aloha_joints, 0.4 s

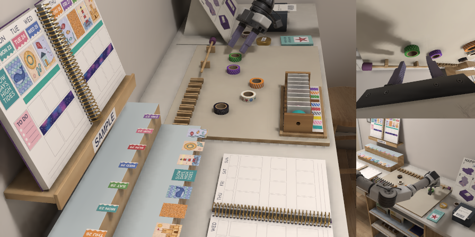R joints 77 76 -92 85 -72 58 -52, 805 -199 60, 42 51 -75, -77 64 1, 54. Torso joints 647. Camera 442 1105 647, 35 -77 -53, -93 -37 -8
[1.350, 1.319, -1.609, 1.485, -1.265, 1.008, -0.904, 0.49, 0.647]

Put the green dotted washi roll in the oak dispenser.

[1.345, 1.307, -1.608, 1.469, -1.268, 0.992, -0.906, 0.49, 0.647]
